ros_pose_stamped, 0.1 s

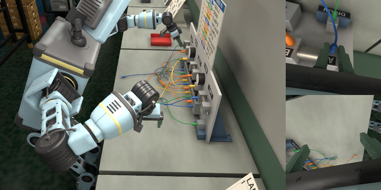R 406 -342 240, 0 33 -94, -100 1 0, 110. L 668 525 169, 52 -1 -85, 1 100 0, 19. Base. Camera 387 -1042 912, 2 80 -60, 100 0 2
right_pose: {position: {x: 0.4063, y: -0.3423, z: 0.2400}, orientation: {x: -0.694, y: 0.701, z: 0.118, w: 0.118}}
right_gripper: {position: 0.1096}
left_pose: {position: {x: 0.6684, y: 0.5250, z: 0.1688}, orientation: {x: 0.007, y: 0.963, z: -0.002, w: 0.271}}
left_gripper: {position: 0.0195}
base: {forward: 0.0000, left: 0.0000, turn_left: 0.000}

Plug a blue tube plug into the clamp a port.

right_pose: {position: {x: 0.4062, y: -0.3424, z: 0.2400}, orientation: {x: -0.694, y: 0.701, z: 0.118, w: 0.118}}
left_pose: {position: {x: 0.6678, y: 0.5250, z: 0.1689}, orientation: {x: 0.007, y: 0.963, z: -0.002, w: 0.270}}
left_gripper: {position: 0.0285}
